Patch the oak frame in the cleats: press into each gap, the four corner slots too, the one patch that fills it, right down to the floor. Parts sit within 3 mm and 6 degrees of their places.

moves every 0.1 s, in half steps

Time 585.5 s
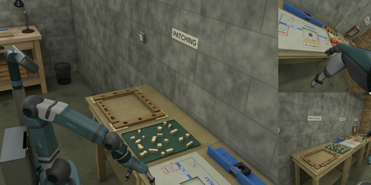C527 R502726484500600501596500473096t515488623i521606624m504606625e392647510

hold
R500498500
R500492500e500492500
R500484500e500484500
R500476500e500474500
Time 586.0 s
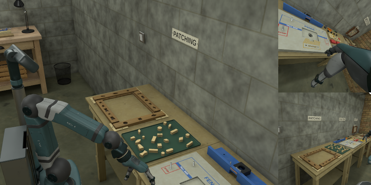C527 R502724484500600501596500473096t515488623i521606624m504606625e392646510

R500470500e500468500
R500462500e500460500
R500456500e500456500
R500450500e499456502
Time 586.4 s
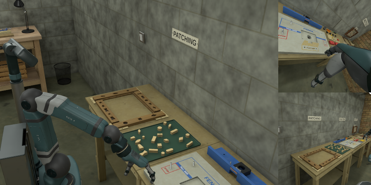C527 R502718484500600501596500473096t515488623i521606624m504606625e392638510

R500446500e497458500
R500448500e497458500
R500454500e500458500
R500458500e500456500
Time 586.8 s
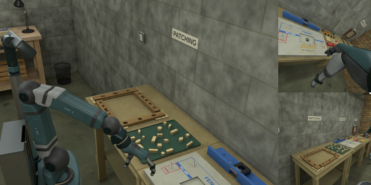C527 R502706484500600501596500473096t515488623i521606624m504606625e391629510

R500458500e500456500
R500460500e503456500
R501456498e500456500
R501454498e500456500
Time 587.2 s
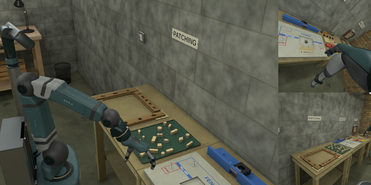C527 R502698484500600501596500473096t515488623i521606624m504606625e391620510

R500456500e500456500
R500456500e500456500
R500458500e500456500
R500458500e500456500
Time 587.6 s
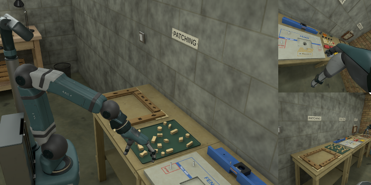C527 R502689483500600501596500473096t515488623i521606624m504606625e391611510

R500456500e500456500
R500456500e500456500
R500456500e500456500
R500456500e500456500
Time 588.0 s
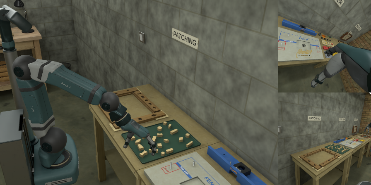C527 R502679484500600501596500473096t515488623i521606624m504606625e391602510

R500456500e500456500
R500458500e500456500
R500458500e500456500
R500456500e500456500
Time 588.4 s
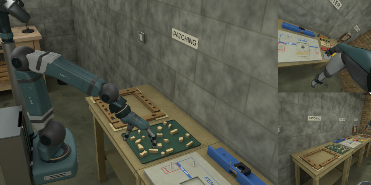C527 R502670484500600501596500473096t515488623i521606624m504606625e391593510

R500454500e500456500
R500456500e500456500
R500456500e500456500
R500456500e500456500
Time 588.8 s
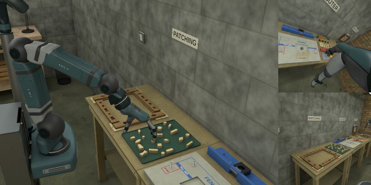C527 R502661484500600501596500473096t515488623i521606624m504606625e391584510

R500458500e500456500
R500456500e500456500
R500458500e500456500
R500456500e500456500
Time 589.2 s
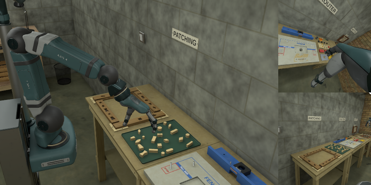C527 R502652484500600501596500473096t515488623i521606624m504606625e391575510

R500456500e500456500
R500458500e500456500
R500464500e503456500
R500472500e504460498
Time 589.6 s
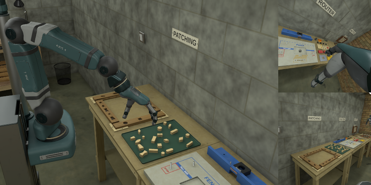C527 R502645484500600501596500473096t515488623i521606624m504606625e392566510

R501480498e503472500
R500490500e500486500
R500496500
hold
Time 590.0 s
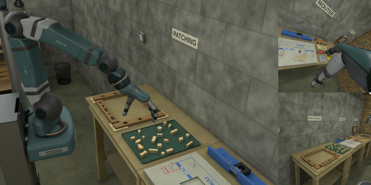C527 R502641484500600501596500473096t515488623i521606624m504606625e392562510

hold
B500500501
B500500506
B500500514
B500500524
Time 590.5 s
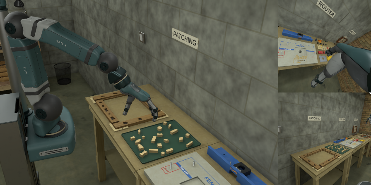C527 R502641485500600501597500474096t515488623i521606624m504606625e392562510

B500500533
B500500541
B500500548
R499500502 B500500555
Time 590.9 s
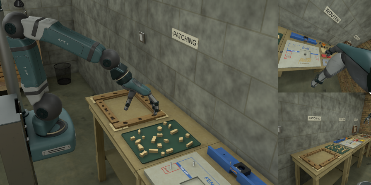C527 R503641497500600501599500485096t515488623i521606624m504606625e391562510

B500500562
B500500568
R502498501 B500500573
B500500578
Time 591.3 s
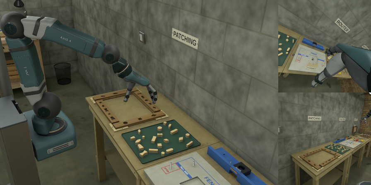C527 R502641515500600501600500501096t515488623i521606624m504606625e389562509

B500500582
B500500585
B500500586
B500500587
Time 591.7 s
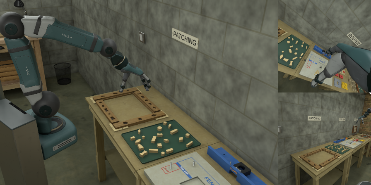C527 R496641540500600501597500525096t515488623i521606624m504606625e388562507

R499500502 B500500588
B500500588
B500500586
B500500583
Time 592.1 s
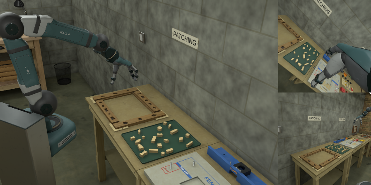C527 R481641567499600501586500551096t515488623i521606624m504606625e386562506

B500500579
B500500576
R500500500 B500500570
B500500564
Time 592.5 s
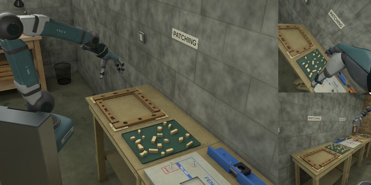C527 R464641585499600501573500568096t515488623i521606624m504606625e385562504

B500500558
B500500551
R501500498 B500500543
B500500535
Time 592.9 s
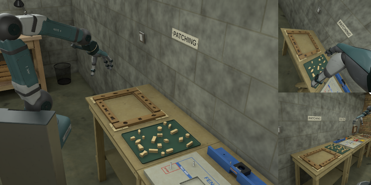C527 R451641594499600500562500578096t515488623i521606624m504606625e385562502

B500500527
B500500518
B500500510
R502500501 B503500503
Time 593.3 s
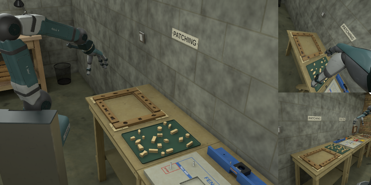C527 R446641597499600500557500582096t515488623i521606624m504606625e385562502

B511500500
B522500499
B534500499
B544500499
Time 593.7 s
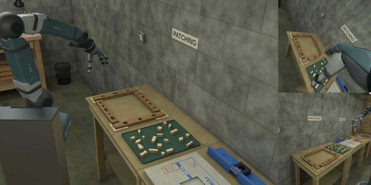C527 R446641605499600501557500582096t515488623i521606624m504606625e385562510

R500500503 B553500500
B560500500
B565500500
B569500500
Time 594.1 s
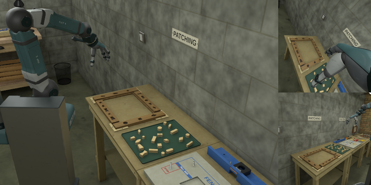C527 R446641625499600500558500582096t515488623i521606624m504606625e385562533

B571500500
B570500500
B567500500
B563500500
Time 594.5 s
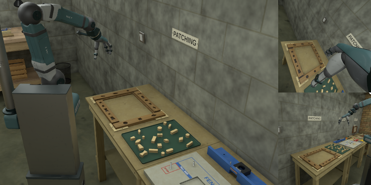C527 R447641655499600500558500582096t515488623i521606624m504606625e386562562

B556500499
B548500499
B539500500
B529500500
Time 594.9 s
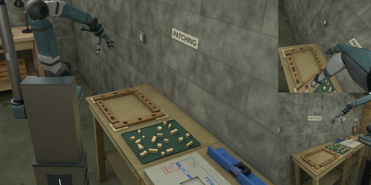C527 R447641679499600500558500582096t515488623i521606624m504606625e386562583

B517500500
B507500499
B501500494
B499500485
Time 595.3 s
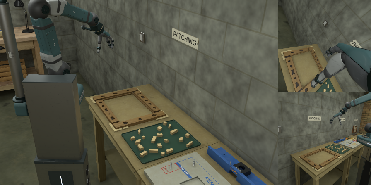C527 R448641683499600500558500582096t515488623i521606624m504606625e386562588

B500500475
B500500465
R502500501 B500500456
B500500447
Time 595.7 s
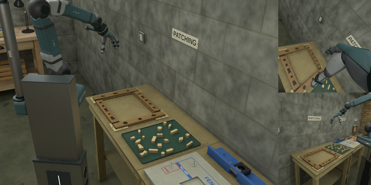C527 R455641678499600500564500577096t515488623i521606624m504606625e386562588

B500500440
B500500433
B500500428
R501500498 B500500422
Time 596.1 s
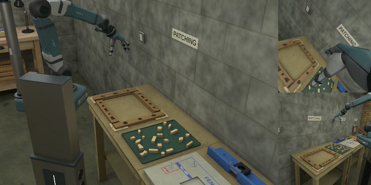C527 R472641664500600500578500562096t515488623i521606624m504606625e387562590

B500500419
B500500415
B500500414
B500500414
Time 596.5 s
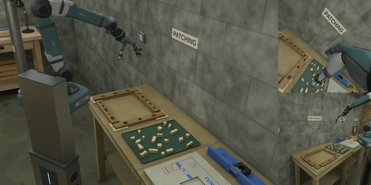C527 R489641644500600500591500542096t515488623i521606624m504606625e388562592

R501500498 B500500415
B500500416
B500500419
B500500423
